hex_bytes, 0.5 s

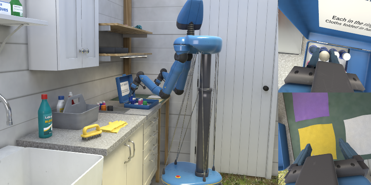R 174 426 3301, -42 90 11, 26 0 96, 94. L -79 427 2855, -41 90 13, 32 0 95, 34. Base. Camera 538, 0 14 99, 100 -1 0

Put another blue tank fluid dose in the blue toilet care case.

80080080080080080000077680C914800800800B22800800800
